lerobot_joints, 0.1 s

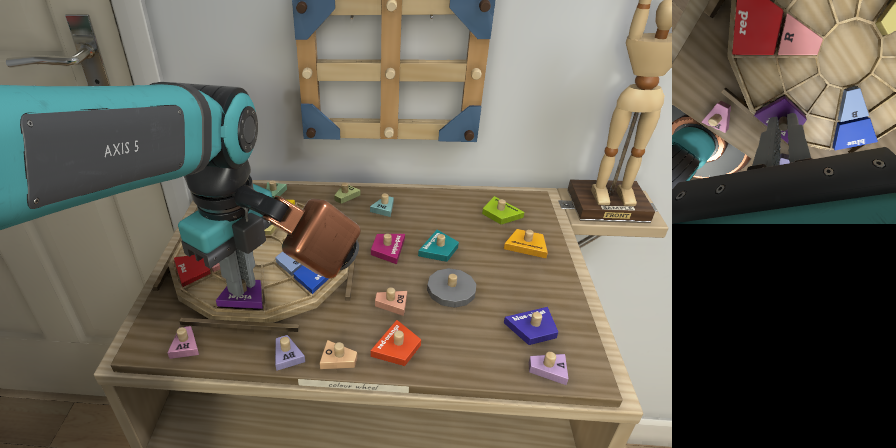R joints 4 -7 119 0 67 113, 563 -33 63, 0 0 -100, 89 -45 0, 11. Camera 81 -276 541, 78 18 -60, 20 -98 -4
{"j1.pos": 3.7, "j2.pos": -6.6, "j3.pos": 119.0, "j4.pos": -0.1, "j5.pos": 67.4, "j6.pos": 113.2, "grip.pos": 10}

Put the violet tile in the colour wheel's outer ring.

{"j1.pos": 3.6, "j2.pos": -6.4, "j3.pos": 119.6, "j4.pos": -0.2, "j5.pos": 66.6, "j6.pos": 113.3, "grip.pos": 0}
